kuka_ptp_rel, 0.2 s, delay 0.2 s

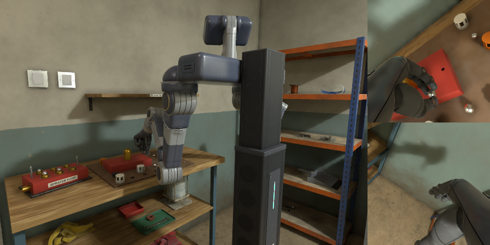R joints 95 50 -17 69 52 -104 -63, 231 -663 114, 0 0 -100, 100 0 0, 96, tips 15 -12 123, 21 106 124, 4 106 125, -13 107 122, -28 104 102. L joints -14 21 -5 111 -12 -97 18, 479 106 96, 1 0 -100, -100 -6 -1, 9, tips 15 -35 124, 24 -59 126, 6 -59 125, -10 -42 58, -22 -41 53. Torso joints 575. Base. Camera -487 698 398, 74 -66 -13, -67 -74 0

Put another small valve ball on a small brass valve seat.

R: PTP_REL {A1 0.00, A2 0.01, A3 0.00, A4 -0.05, A5 0.00, A6 0.01, A7 -0.03}
L: PTP_REL {A1 4.94, A2 2.12, A3 3.27, A4 0.10, A5 2.10, A6 -1.51, A7 -4.77}
L: GRIP(0.0)
